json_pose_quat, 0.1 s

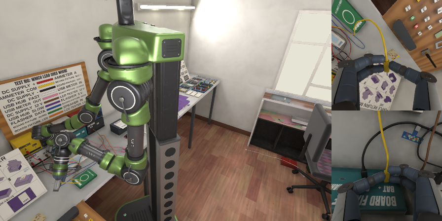R 524 -426 840, 5 -6 -100, 74 67 0, 3, tips 0 -11 127, 12 10 130, -12 10 131. L 430 52 1012, 27 -13 -95, 22 97 -7, 6, tips 0 12 128, 12 -12 130, -12 -11 130. Base. Camera 193 763 1757, -35 -79 -50, -92 39 2
{"right": {"position": [0.524, -0.426, 0.840], "rotation": [0.037, 0.404, 0.914, -0.016], "gripper": 0.003, "thumb": [0.000, -0.011, 0.127], "index": [0.012, 0.010, 0.130], "middle": [-0.012, 0.010, 0.131]}, "left": {"position": [0.430, 0.052, 1.012], "rotation": [0.141, 0.102, 0.983, -0.053], "gripper": 0.006, "thumb": [0.000, 0.012, 0.128], "index": [0.012, -0.012, 0.130], "middle": [-0.012, -0.011, 0.130]}, "base": [0.000, 0.000, 0.000]}

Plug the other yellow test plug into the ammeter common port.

{"right": {"position": [0.526, -0.428, 0.841], "rotation": [0.038, 0.404, 0.914, -0.016], "gripper": 0.000, "thumb": [0.000, -0.012, 0.126], "index": [0.012, 0.011, 0.129], "middle": [-0.012, 0.010, 0.128]}, "left": {"gripper": 0.000, "thumb": [0.000, 0.008, 0.126], "index": [0.012, -0.008, 0.128], "middle": [-0.012, -0.007, 0.128]}}
